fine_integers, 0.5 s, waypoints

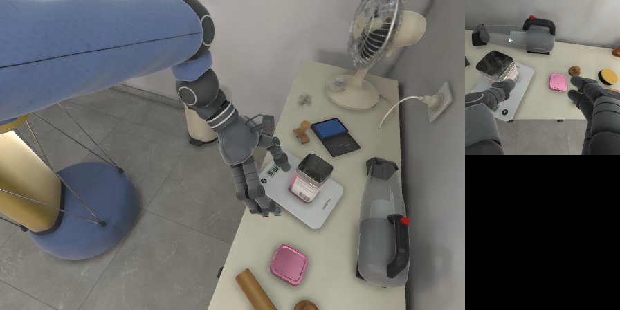R 751 -623 182, 48 -52 -70, -66 -75 10, 105, tips 0 -64 176, 15 63 178, -15 63 178. Camera 559 -852 654, 21 56 -80, 95 -31 3
75063,-62300,18152,24569,-8697,9629,10460,0,-6414,17642,1517,6296,17840,-1517,6295,17840

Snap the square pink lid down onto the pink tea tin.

75471,-68286,12085,24567,-8735,9523,8441,0,-5799,17647,1517,5712,17838,-1517,5712,17838
